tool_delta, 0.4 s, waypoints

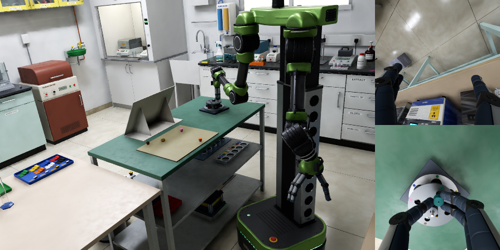R 167 739 2373, 0 100 1, -4 1 -100, 10, tips 0 -14 145, 12 14 146, -12 12 146. L 385 721 984, -12 93 -35, 97 19 16, 126, tips 0 75 145, 12 -74 147, -12 -74 147. Base. Camera 848, -4 37 93, 100 9 0

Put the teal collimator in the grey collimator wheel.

R502502502500500500490t500508497i500492497m500492497 L500500500500500500500 B500500500
